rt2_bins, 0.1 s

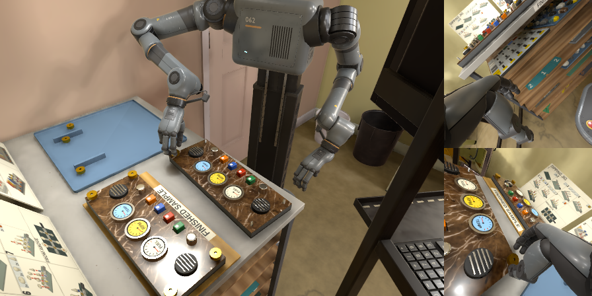R 492 -166 944, 0 -2 -100, 99 14 -1, 33, tips 17 22 123, 26 71 124, 6 72 124, -13 40 65. L 252 250 782, 0 0 -100, -87 50 0, 80, tips 17 2 123, 28 -94 124, 6 -95 125, -17 -96 121. Base. Camera 1131 314 1533, -72 -35 -60, -44 90 1

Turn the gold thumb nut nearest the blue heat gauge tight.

0 127 128 128 128 129 164 166 128 128 128 128 128 128 128 128 128 128 128 128 128 128 128 128 128 128 42 128 128 128 128 128 128 128 128 128 128 128 128 128 128 128
